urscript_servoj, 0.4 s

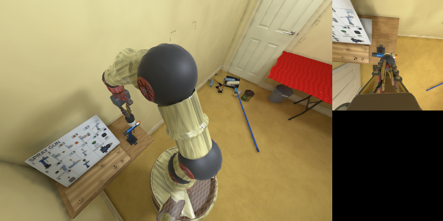R joints 8 -7 29 103 0 54 -11, 488 -63 325, 0 0 -100, 6 -100 0, 11. Torso joints 268. Base. Camera 21 133 951, 37 -47 -80, -78 -62 0
servoj([0.1384, -0.1147, 0.5121, 1.7963, -0.0005, 0.9474, -0.1943])
rq_move(233)
set_torso([0.268])
set_base([0.000, 0.000, 0.0000])

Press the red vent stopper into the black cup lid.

servoj([0.1333, -0.1167, 0.5168, 1.8015, -0.0085, 0.9342, -0.1844])
rq_move(242)
set_base([0.000, 0.000, 0.0001])
